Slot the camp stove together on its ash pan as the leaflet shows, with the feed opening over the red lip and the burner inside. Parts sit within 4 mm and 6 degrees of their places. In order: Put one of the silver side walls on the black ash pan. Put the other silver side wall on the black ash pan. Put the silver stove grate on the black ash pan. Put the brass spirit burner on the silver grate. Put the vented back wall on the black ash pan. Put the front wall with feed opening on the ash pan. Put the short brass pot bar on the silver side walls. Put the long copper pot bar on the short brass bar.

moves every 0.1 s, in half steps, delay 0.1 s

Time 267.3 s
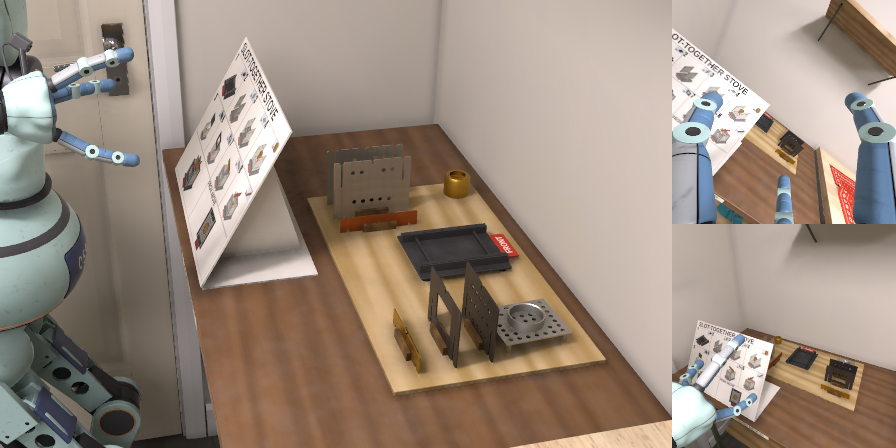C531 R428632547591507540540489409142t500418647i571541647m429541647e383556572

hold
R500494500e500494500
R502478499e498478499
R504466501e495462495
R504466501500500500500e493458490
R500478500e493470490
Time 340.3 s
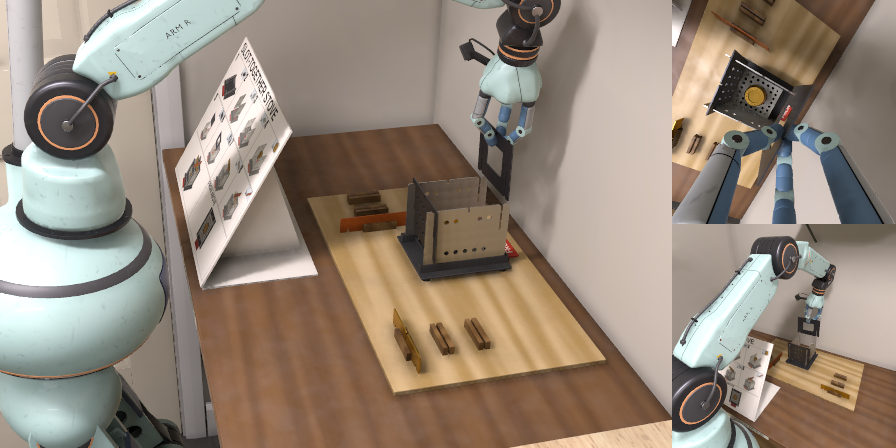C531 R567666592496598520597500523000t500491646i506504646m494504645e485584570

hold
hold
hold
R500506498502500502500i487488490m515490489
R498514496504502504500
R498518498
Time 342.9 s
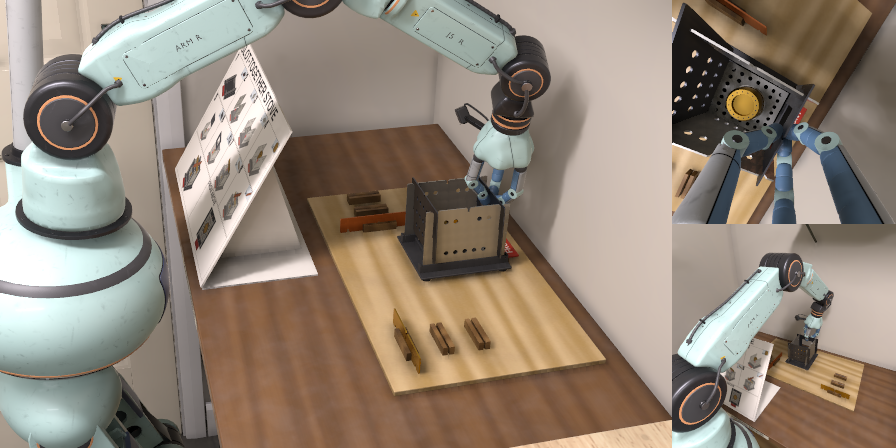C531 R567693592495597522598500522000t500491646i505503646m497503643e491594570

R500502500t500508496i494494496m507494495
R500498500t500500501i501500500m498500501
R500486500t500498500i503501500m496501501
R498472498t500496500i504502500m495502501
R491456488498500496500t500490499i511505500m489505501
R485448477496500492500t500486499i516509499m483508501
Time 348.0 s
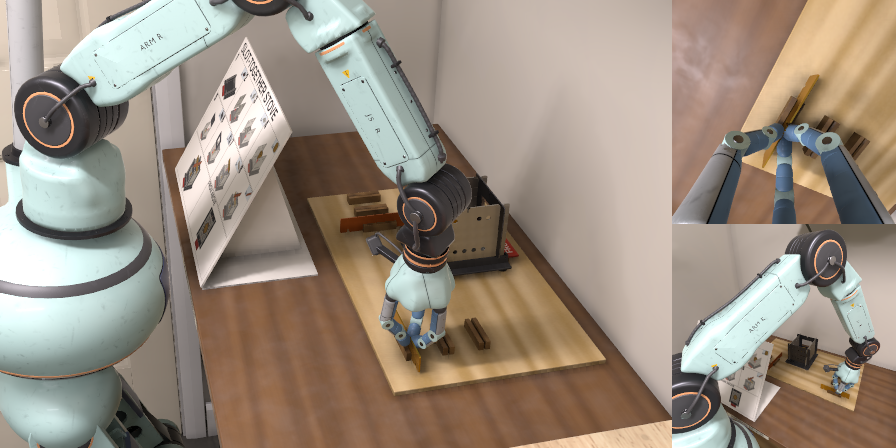C531 R530710523496599517597500523000t500492647i505504646m494504645e480581537

R503436510496500494500
R505434522491500486500
R508436532487502481500
R510440544483502475500
R517442553482502471500
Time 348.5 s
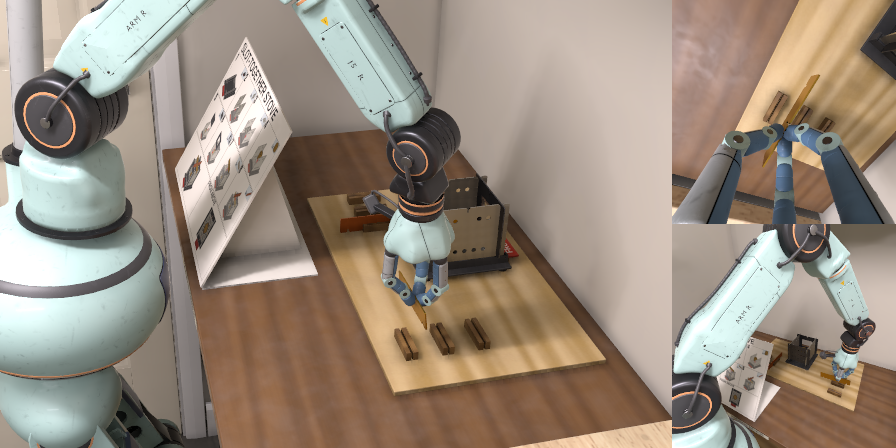C531 R532693529508599508597490522000t500492647i505504646m494504645e468566547

R524444569487500473500
R528446581493500478500
R533452588499500488500
R535458590504500496500
R537468592508498506500
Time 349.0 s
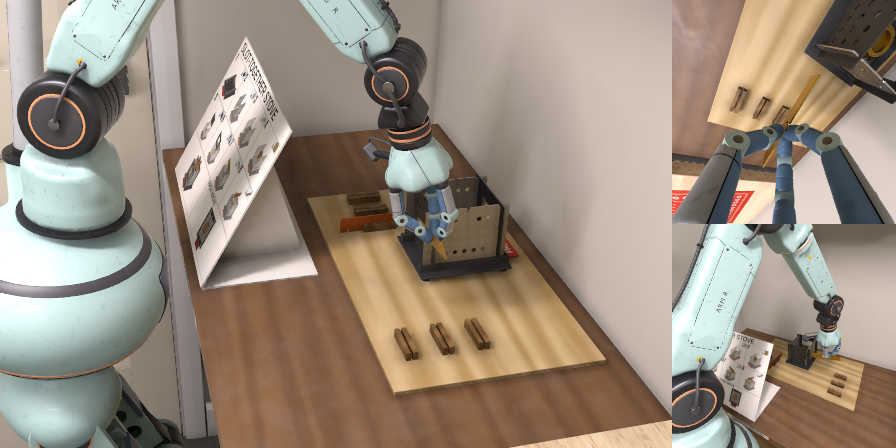C531 R540677552527596500594474523000t500492647i505504646m494504645e458559559

R537474594513498515500
R537484588515498525500
R536490580518498529500
R534498574515498527500
R530506568511496523500
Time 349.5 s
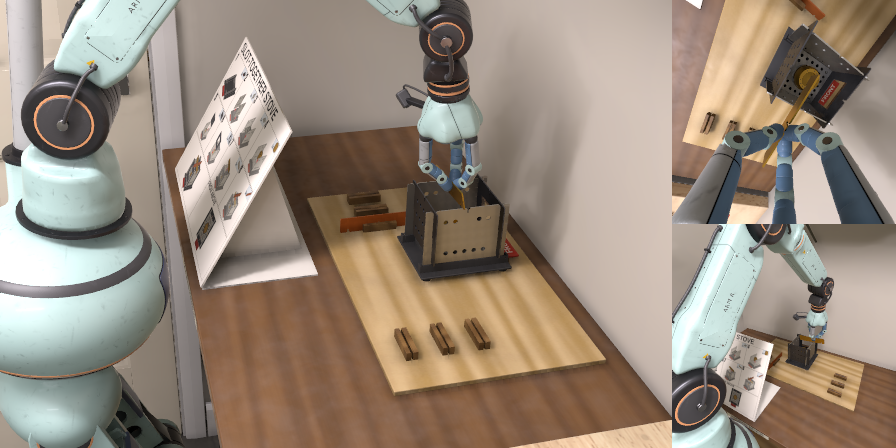C531 R550673576505599513597492522000t500492647i505504646m494504645e470567565

R523518557507498518500
R518528543505500510500
R509530526
R502524508
R500514500
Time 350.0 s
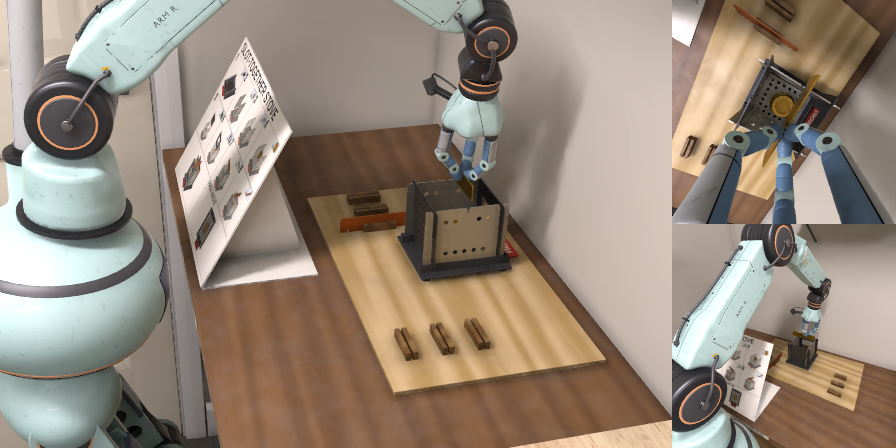C531 R553679586496599516597500523000t500492647i505504646m494504645e479576568

hold
hold
hold
hold
R502504498498500504500
R504508496498500508500
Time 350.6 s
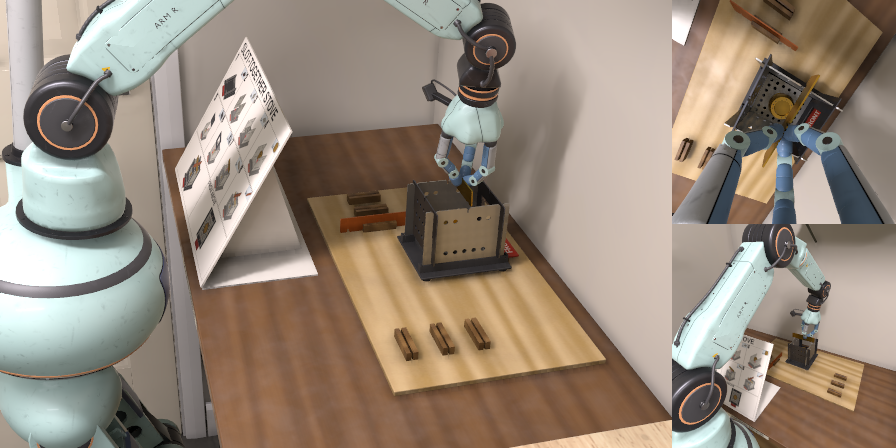C531 R553680586496599517597500523000t500492647i505504646m494504645e480577568

R504512498498500506500
R502512500
R500514500
R500512500
R500512500
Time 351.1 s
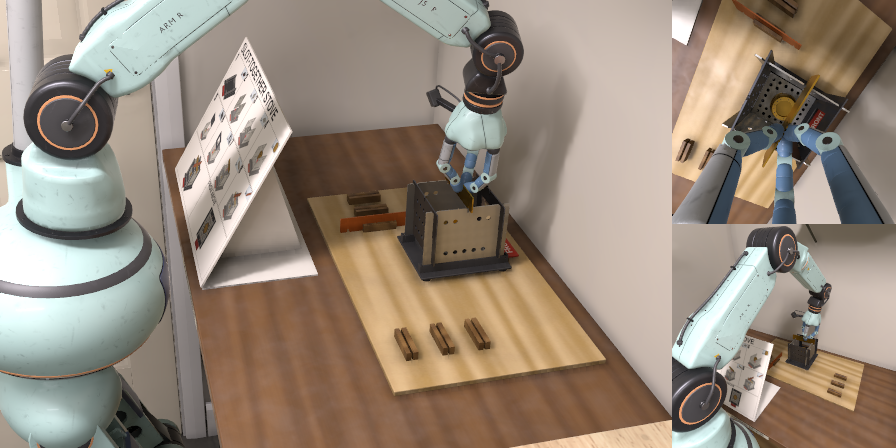C531 R554684586493599515597504523000t500492647i505504646m494504645e482580569

R500510500
R500508500
R500506500
R500504500
hold
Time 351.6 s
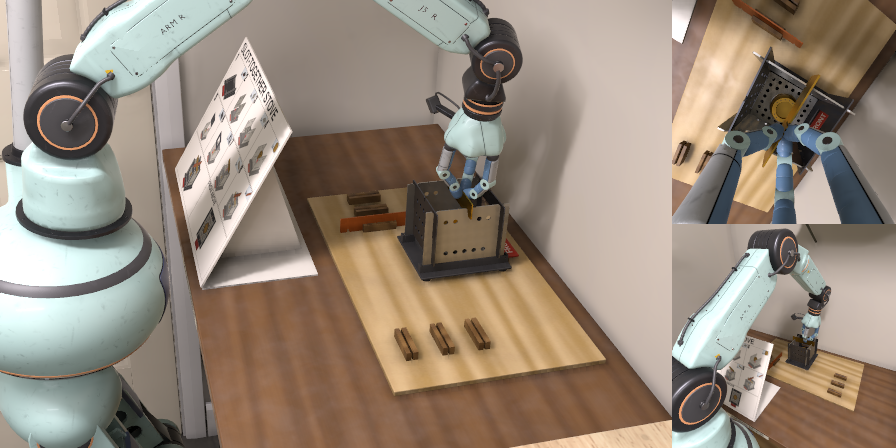C531 R554686586493599515597503523000t500492647i505504646m494504645e482581569

hold
Rt500507496i492495495m508495495
R500498500t500499500i499500500m501500500
R500486500t500498500i502501500m498501500
R500476500t500496500i503502500m496502500
R494468502500504498500t500491499i509505499m491505500
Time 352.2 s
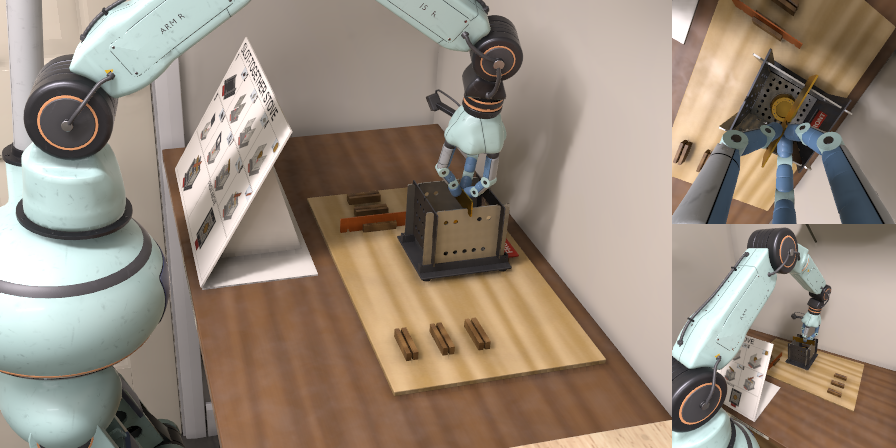C531 R554682586493599516597503523006t500488647i508506646m491506645e482580569

R486468507498512496500t500485499i513506500m488506501
R477476513495518490500t500489500
R469484518495522484500t500495500m493503501
R461490522495530478500
R457496524497536474500
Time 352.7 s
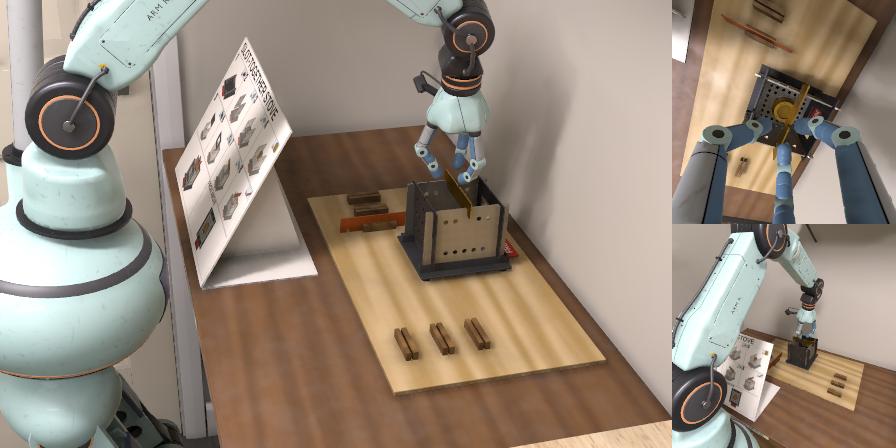C531 R547677590507599512600492504031t500476646i520512646m480512647e470568571

R453502527501542474500
R451508529505548476500
R449514529511554485500
R448516531516556495500
R450520531518560503500
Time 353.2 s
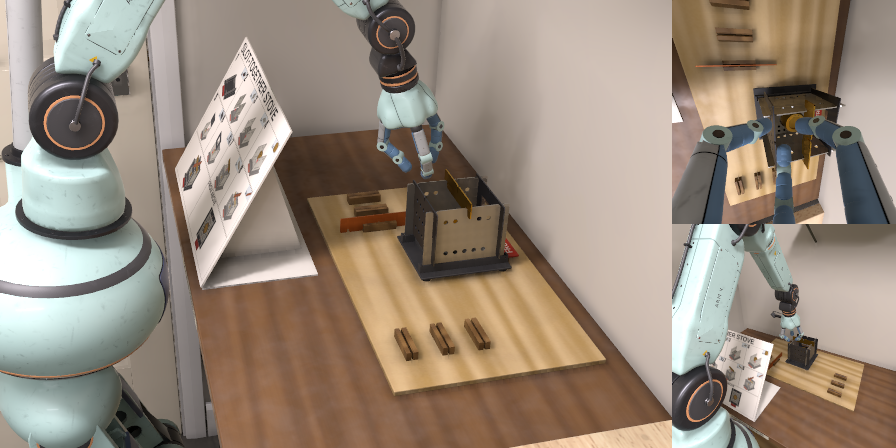C531 R533680599529595509585478452032t500476646i520512646m479512647e456559574

R451526529520560507500
R453530529519558511500
R455532526515558517500
R459538524511556519500
R465542524507552518500
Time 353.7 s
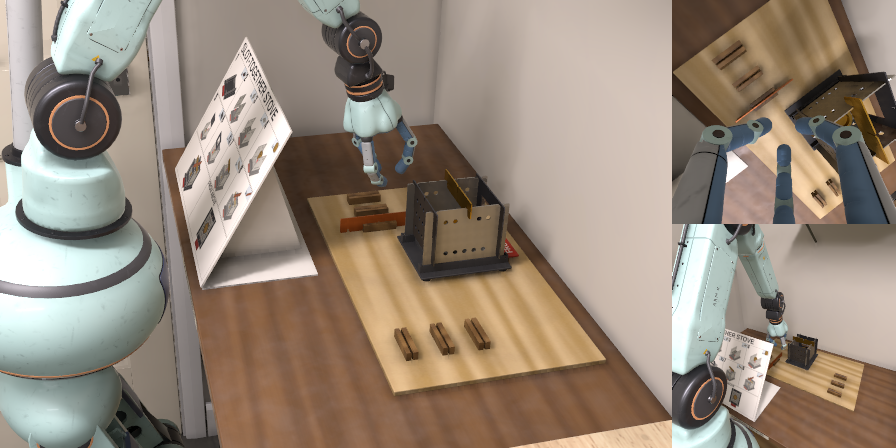C531 R522688605523597509553495415032t500476646i520512646m479512647e456560578

R471544520503544514500
R477544515501536510500
R484544509500528506500
R492540506500518502500
R496532502500510500500
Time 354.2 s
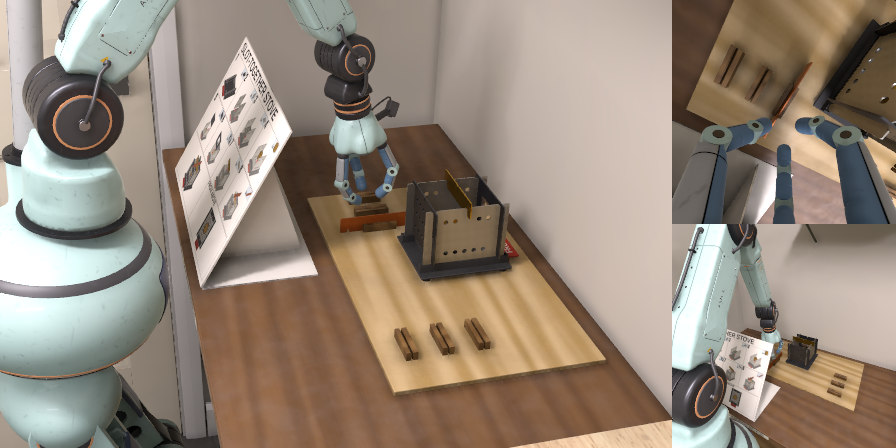C531 R516701609517599504523500403032t500476646i520512646m479512647e462565584

R498526500
R500514500
hold
hold
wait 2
R498514500t500505500i496498500m505497500
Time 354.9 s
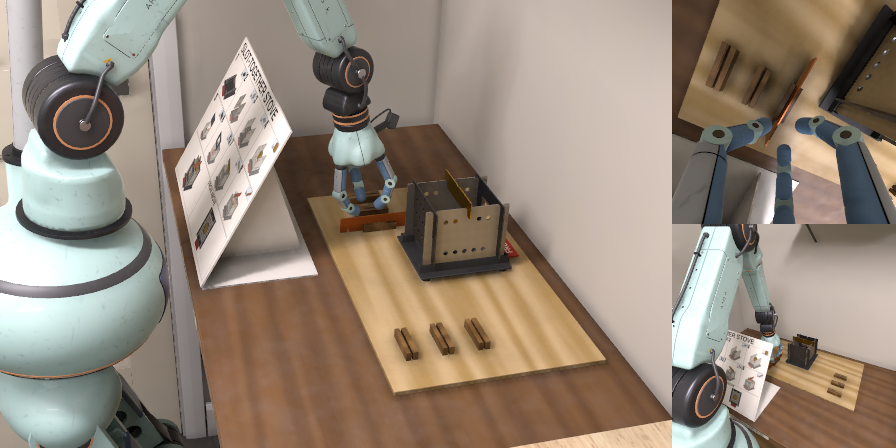C531 R516704609517598504523500403032t500476646i520512646m479512647e464567585

R496528502502498498500
R496532502
R498528502t500505500i496498500m505497500
R498522500i496498500m505497500
R500514500t500504500i496498500m505497500
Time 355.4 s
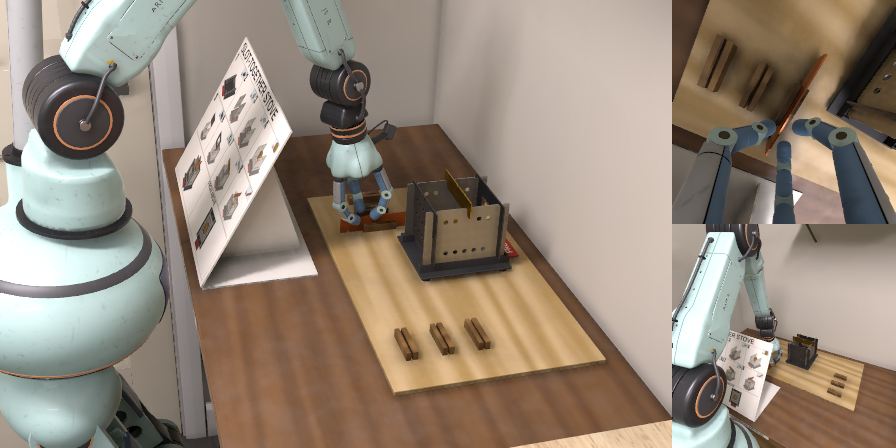C531 R515711609518598505523500403019t500482646i516509646m485509647e468572588

R500506500t500505500i496498500m505497499
R500504500i496498500m505497499
Rt500505500i496498500m505497500
Rt500505500i496497500
Rt500503500i496497500m502499500
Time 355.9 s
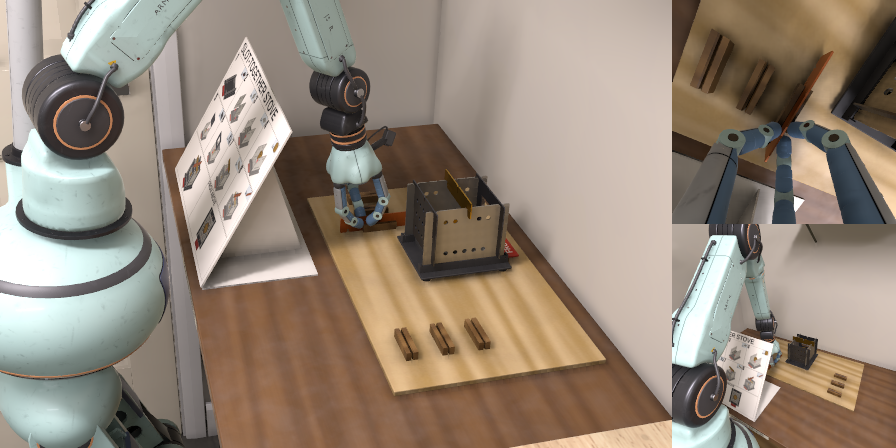C531 R515712609518598505523500403005t500489647i510506647m492505647e469572588

Rt500499500i496497500m499500500
Rt500499499i495497500
Rt500504498i497498498m504497498
Rt500510496i491495494m511493494
Rt500515493i486491489m517490489
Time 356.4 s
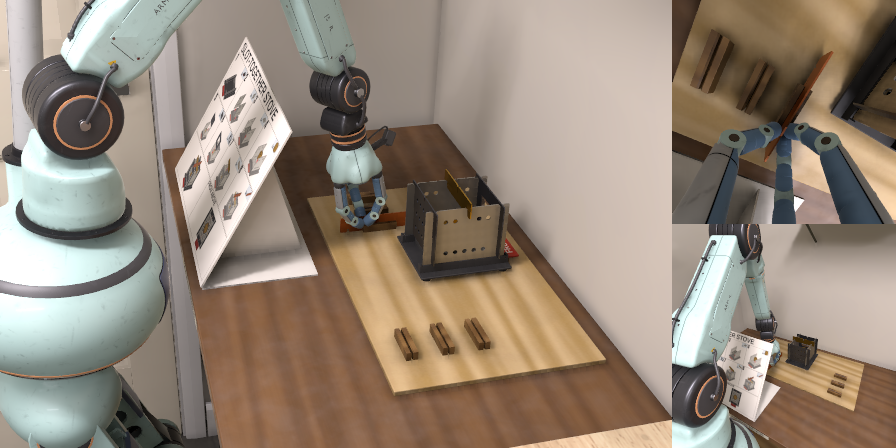C531 R515712609518598505523500403001t500489647i506504646m493504647e469572588

R500498500t500516492i484490488m518490488
R500484498
R500464498m517490488
R502440498502500498500
R506426496504500496500
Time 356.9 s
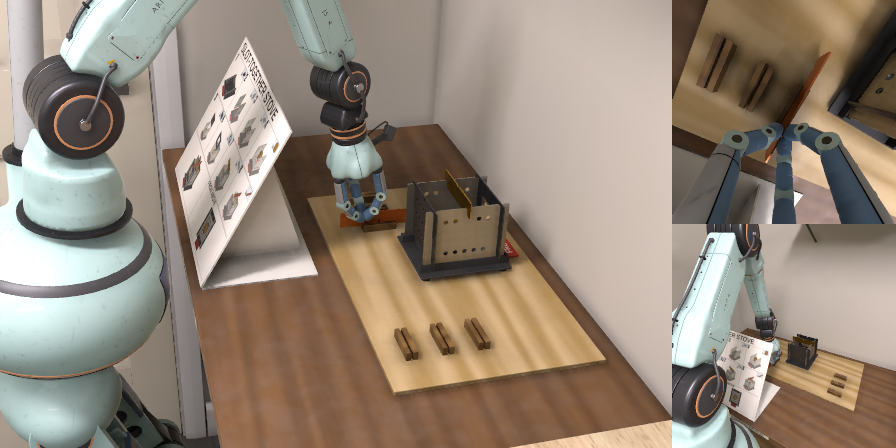C531 R515707609518598505523501403000t500491647i506503646m495503646e464568585

R517412487505500490500
R529404478507500488500
R540408470505500490500
R550418461500500494500
R564430456496502498500
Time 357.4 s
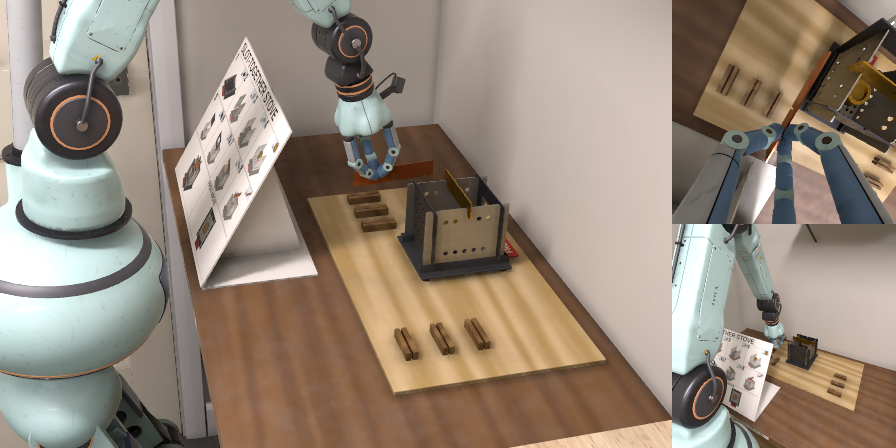C531 R523683604526596510524503403000t500491647i506503646m495503646e451556575

R574440452494502502500
R575460450493500510500
R573478450493500514500
R560504459495502512500
R542524470
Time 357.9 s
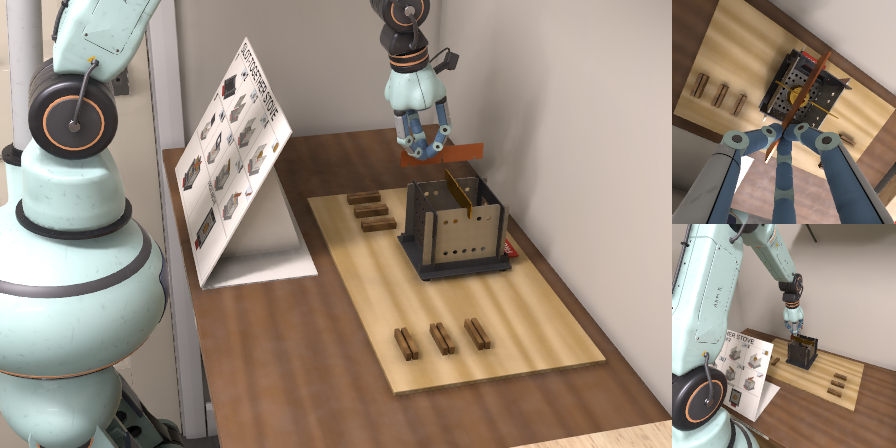C531 R543672589518598504523500403000t500491647i506503646m495503646e461561572

R519530485498500502500
R506524496
R500514500
hold
hold
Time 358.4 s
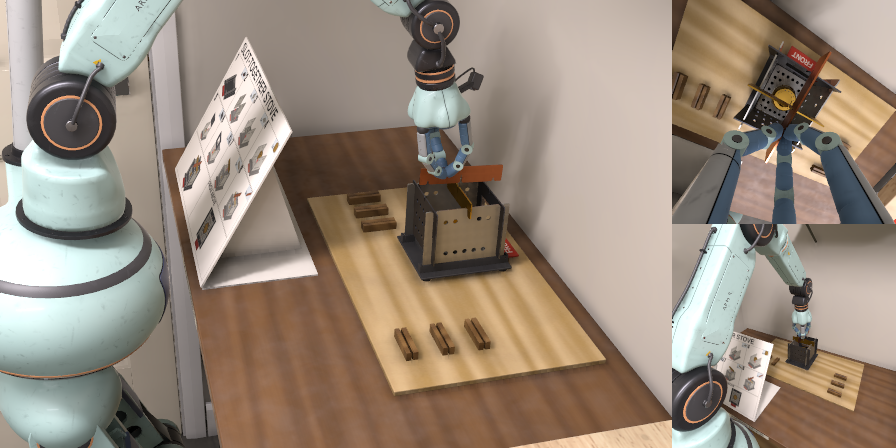C531 R546677587517599503523499403000t500491647i506503646m495503646e465564572

hold
hold
R498504500506502498500
R496508498510502497500
R496510498508502498500
R498514500
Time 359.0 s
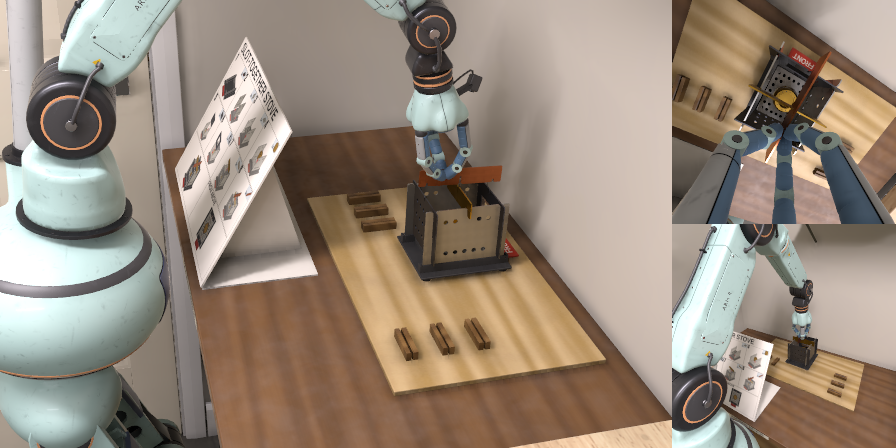C531 R545678587518598507522503402000t500491647i506503646m495503646e465564571

R498516500
R500516500
R500516500
R500516500
R500514500
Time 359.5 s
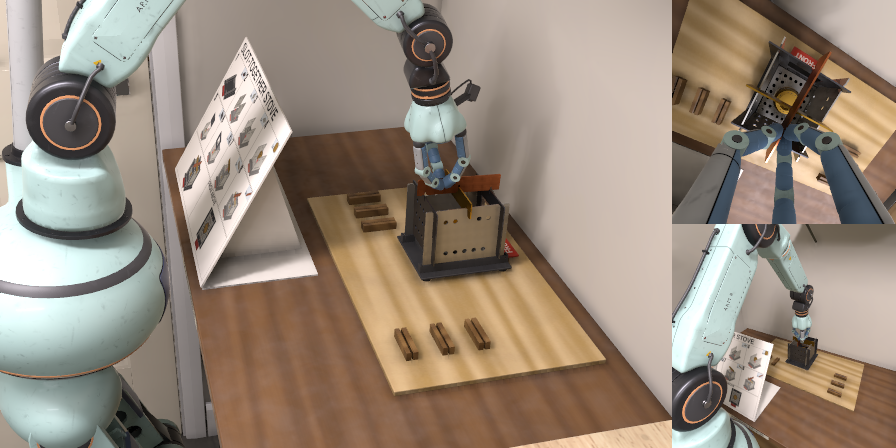C531 R545683587519598508521504402000t500491647i506503646m495503646e467566571

R500514500
R500512500
R500510500
R500506500
R500504500
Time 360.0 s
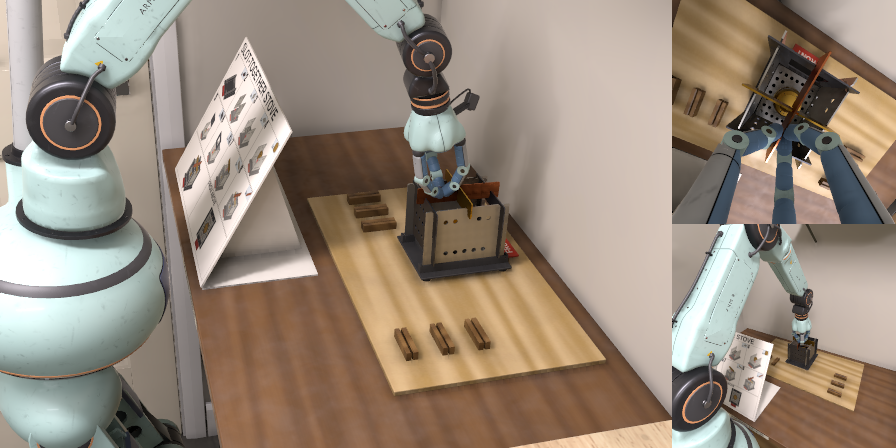C531 R545686587519598508521504402000t500491647i506503646m495503646e468567571

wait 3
R500502500t500507496i492495495m509495495
R500498500t500499500i499500500m501500500
R500488500t500498500i502501500m498501500
R500476500t500496500i503502500m496502500
R498456500t500491499i509505499m490505499
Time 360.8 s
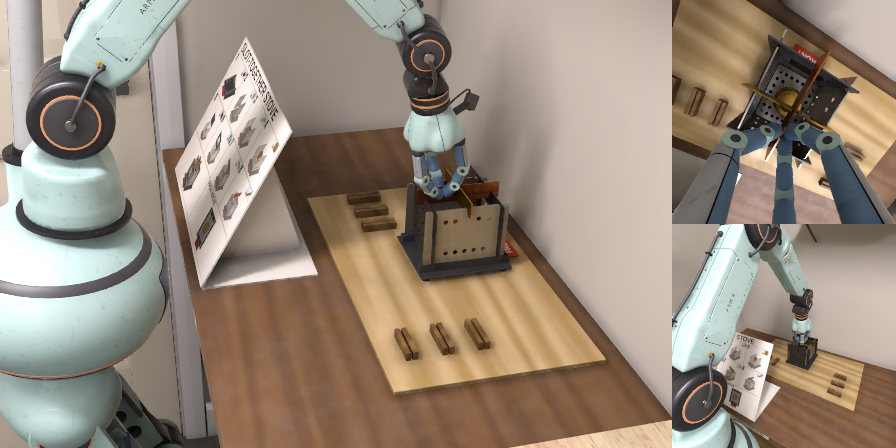C531 R545684587519598508521504402003t500488647i508505646m493505647e467566571

R496440502500500498500t500478499i519511500m480511500
R488426509500500492500t500473500i526515501m474515501
R479418515501500490500t500480500m479512501
R471420520501500488500
R467432522499500490500
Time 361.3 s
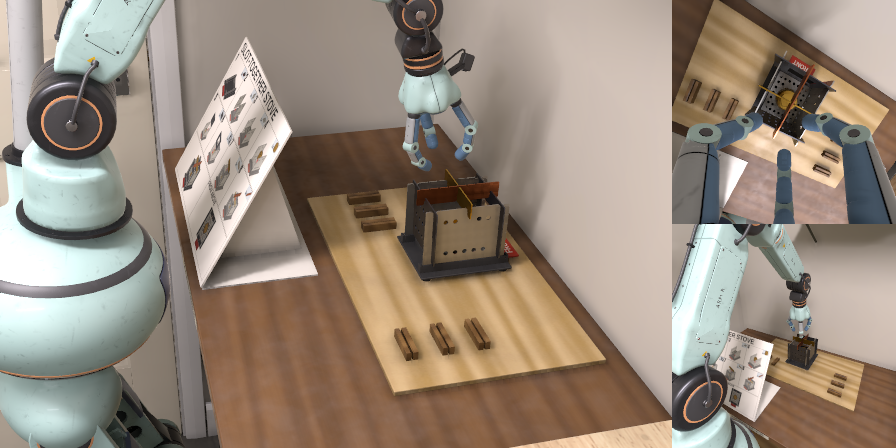C531 R542665589525597508521503402061t500460647i533519647m467519647e452556570

R469446524500500492500
R473460521500500494500
R481472515
R487480511500500498500
hold
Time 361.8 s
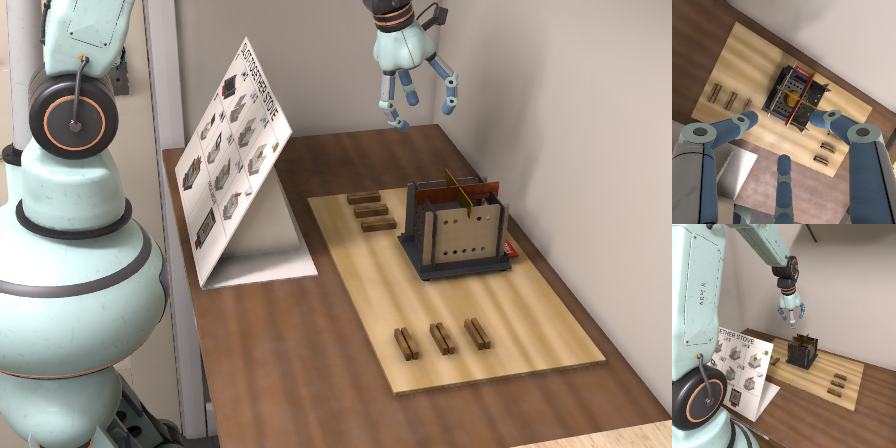C531 R535653595531595508521501402066t500459647i535521647m464521647e441551569

hold
hold
hold
hold
hold
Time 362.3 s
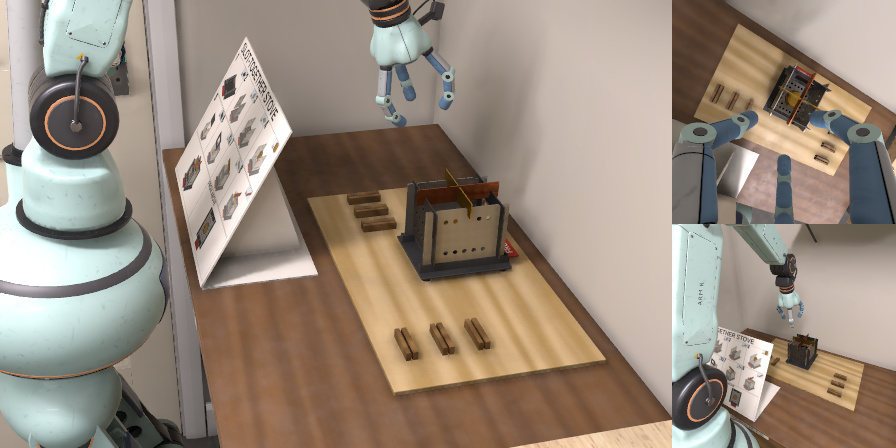C531 R535652595531595508521501402067t500458647i536521647m464521647e441551569

hold
hold
hold
hold
hold
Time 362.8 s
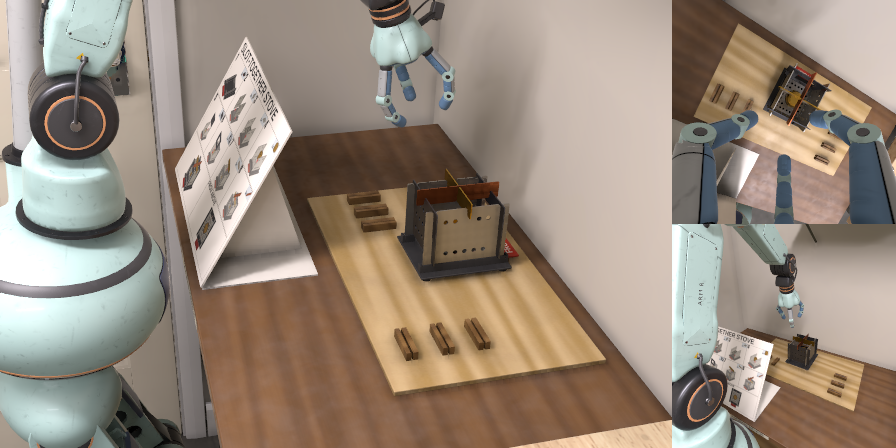C531 R535652595531595508521501402067t500458647i536521647m464521647e441551569

done
